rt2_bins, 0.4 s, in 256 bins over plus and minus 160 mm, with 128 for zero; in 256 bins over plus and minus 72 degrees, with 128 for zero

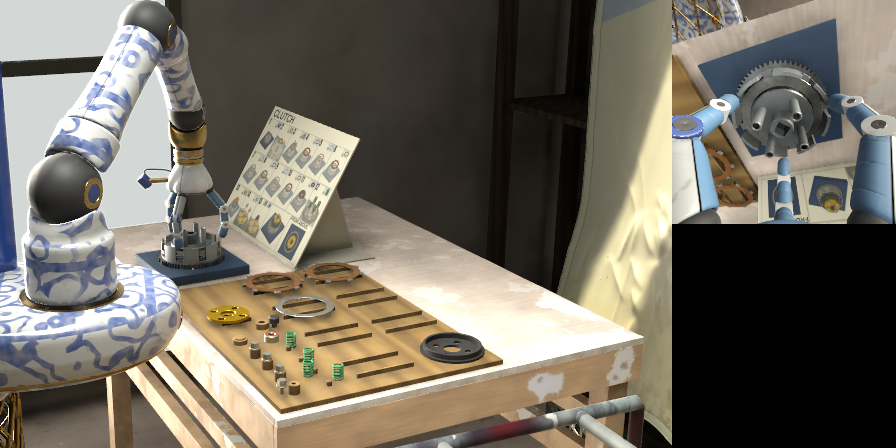R 280 471 78, 0 0 -100, 47 88 0, 110, tips 0 -63 147, 55 31 147, -54 31 147. Base. Camera 144 -1590 708, 20 94 -29, 98 -21 1

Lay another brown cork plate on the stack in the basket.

0 131 126 149 128 128 128 57 128 128 128 128 128 128 128 128 128 128 128 128
